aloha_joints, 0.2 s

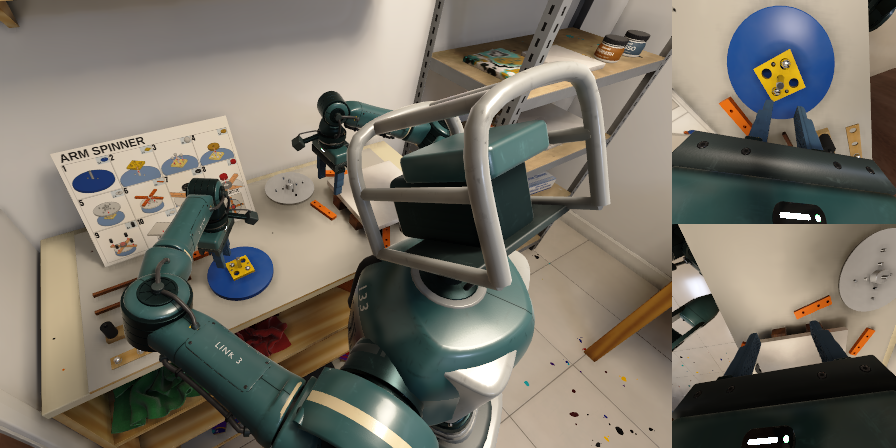R joints 86 68 -66 114 -83 109 -16, 391 -317 189, 0 0 -100, 89 -46 0, 70. L joints 97 2 -103 64 -78 82 -96, 523 -28 85, 0 0 -100, -40 91 0, 30. Torso joints 343. Base. Camera 41 331 771, 31 -63 -71, -87 -49 5
[1.698, 0.035, -1.804, 1.117, -1.357, 1.426, -1.673, 0.27, 1.505, 1.188, -1.158, 1.988, -1.442, 1.902, -0.275, 0.63, 0.343, 0.000, 0.000, 0.000]

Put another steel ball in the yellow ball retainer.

[1.731, 0.170, -1.815, 1.226, -1.347, 1.426, -1.434, 0.27, 1.506, 1.186, -1.158, 1.987, -1.443, 1.903, -0.274, 0.63, 0.343, 0.000, 0.000, 0.000]
